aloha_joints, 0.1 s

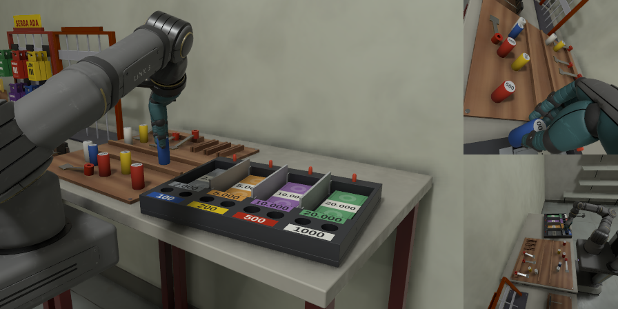R joints 123 83 120 132 -42 77 -36, 291 -96 122, 1 0 -100, 62 78 0, 15, tips 12 28 106, 18 56 107, 3 57 107. Torso joints 442. Base. Camera -235 -670 324, 76 59 -29, 61 -79 -1
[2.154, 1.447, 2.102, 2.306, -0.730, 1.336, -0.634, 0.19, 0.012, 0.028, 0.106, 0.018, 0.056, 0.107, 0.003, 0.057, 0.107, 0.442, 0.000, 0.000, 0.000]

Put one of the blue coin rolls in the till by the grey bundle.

[2.241, 1.519, 2.012, 2.331, -0.792, 1.367, -0.742, 0.01, 0.012, 0.041, 0.102, 0.018, 0.050, 0.106, 0.003, 0.050, 0.104, 0.442, 0.000, 0.000, 0.000]
